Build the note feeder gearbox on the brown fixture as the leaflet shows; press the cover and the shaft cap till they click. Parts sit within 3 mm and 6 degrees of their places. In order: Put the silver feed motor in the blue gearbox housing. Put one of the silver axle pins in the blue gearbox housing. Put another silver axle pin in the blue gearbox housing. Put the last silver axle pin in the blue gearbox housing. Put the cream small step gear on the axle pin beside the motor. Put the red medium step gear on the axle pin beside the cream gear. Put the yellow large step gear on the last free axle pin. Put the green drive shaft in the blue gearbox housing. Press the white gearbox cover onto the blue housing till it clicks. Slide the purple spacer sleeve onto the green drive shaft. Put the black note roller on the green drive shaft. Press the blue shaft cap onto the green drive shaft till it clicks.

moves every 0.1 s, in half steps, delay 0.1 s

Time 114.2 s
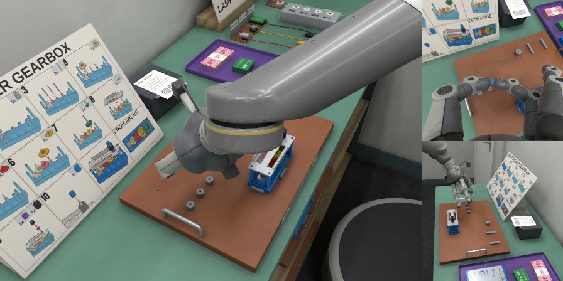C544 R492620373466578552580494560005t500484658i530608670m500513660r470614666e603526359

R586474544498470501500t500504498i500497501m500495497r500498502e589408568
R589480547498468499500i500495503m500494497r500493505
R591488546499466498500i500492504
R593496546500466500500i500492504r500496503
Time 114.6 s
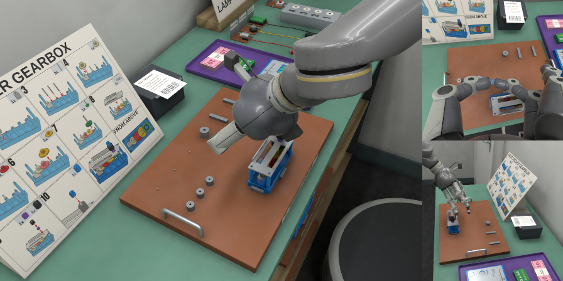C544 R511616382453579540561496579005t500484658i530603672m500513660r470607671e623507376

R581502541500472500500
R556504529499482498500i500495502
R535506519499488498500
R529504514502490499500i500498501m500495498e526492524
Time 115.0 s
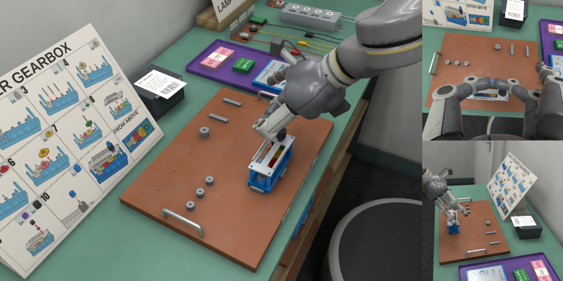C544 R524616389447579531546497588005t500484658i530596675m500513660r470608670e635500391

R530502516500490500500t500503498i500501500r500501499e527492521
R529506514499490498500t500502499i500506497m500497499r500504497e521492523
R520512513499492496500i500510495r500506496
Ri500510495m500497498r500508494
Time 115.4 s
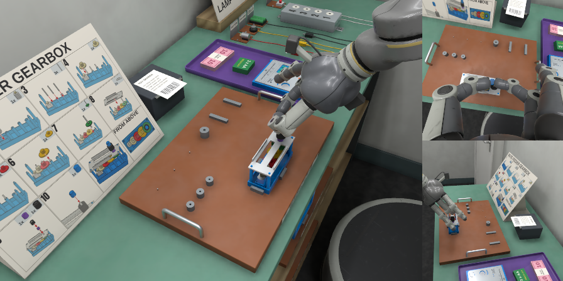C544 R530618391445579526539497592005t500484658i530600674m500513661r470608670e640499395

R501502502i500508495r500508494
hold
Ri500504498
hold
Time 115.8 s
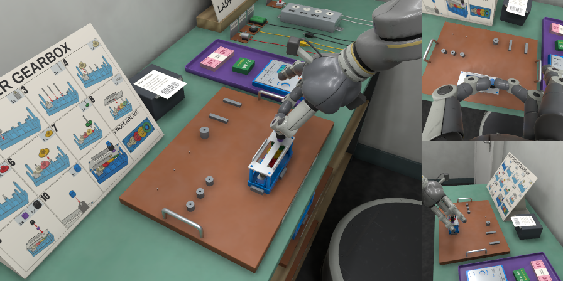C544 R530618392445580526539496592005t500484658i530608669m500513660r470612668e639499395

hold
R500498500e504506505
Re506512515
Re509516522
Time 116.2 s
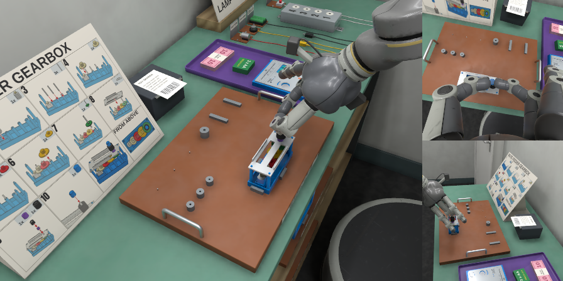C544 R530618392446580527539496592005t500484658i530610668m500513660r470612668e640500397

Re509522524
Re511526530
Re511532532
R501498502e514536533
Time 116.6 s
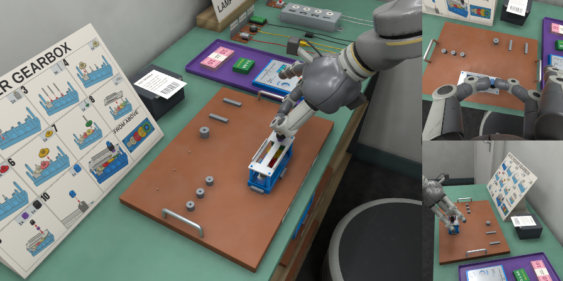C544 R530618392445580526539496592005t500484658i530610668m500513660r470612668e643506403

Re514538533
Re511538530
Re510538526
Re509538524
